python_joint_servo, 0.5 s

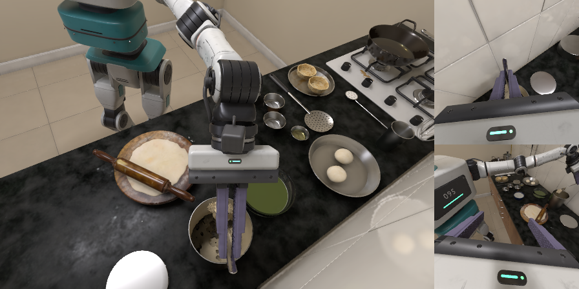R joints 91 35 -59 85 -43 89 -43, 407 -26 379, -34 77 -54, 93 34 -10, 128. L joints 89 41 -40 26 -131 64 -8, 731 608 266, 69 19 -70, 27 -96 0, 10. Torso joints 385. Camera 808 576 671, -55 -7 -83, -23 97 7
right.servo_j([1.589, 0.613, -1.030, 1.480, -0.748, 1.548, -0.756])
right.gripper.move(0.128)
left.servo_j([1.562, 0.710, -0.701, 0.458, -2.283, 1.119, -0.135])
left.gripper.move(0.010)
torso.move(0.385)

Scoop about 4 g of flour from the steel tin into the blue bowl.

left.servo_j([1.439, 0.797, -0.676, 0.677, -2.264, 1.097, -0.037])
left.gripper.move(0.000)
